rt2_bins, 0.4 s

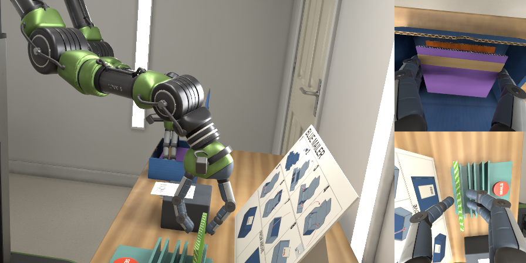R 690 -589 127, -1 -26 -97, -100 2 1, 23, tips 0 -20 145, 12 19 146, -12 20 147. L 554 2 49, 8 0 -100, 0 100 0, 126, tips 0 79 143, 12 -76 145, -12 -76 145. Base. Camera 722 -1307 503, -7 96 -27, 99 10 9

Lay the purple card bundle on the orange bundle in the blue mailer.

0 128 128 122 128 128 128 208 128 128 128 128 128 128 128 128 128 128 128 112 128 130 128 6 128 128 128 128 128 128 128 128 128 128 128 128
